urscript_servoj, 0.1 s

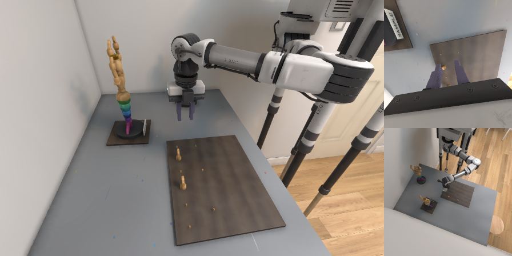R joints -82 92 86 117 86 92 47, 642 170 146, 0 0 -100, -99 -13 0, 31. Torso joints 676. Base. Camera 679 697 495, -9 -79 -60, -100 9 3
servoj([-1.4231, 1.6104, 1.5069, 2.0378, 1.5044, 1.6045, 0.8254])
rq_move(184)
set_torso([0.676])
set_base([0.000, 0.000, 0.0000])

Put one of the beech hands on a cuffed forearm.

servoj([-1.4362, 1.5683, 1.5770, 1.9487, 1.5808, 1.5579, 0.9563])
set_base([0.000, 0.000, 0.0005])
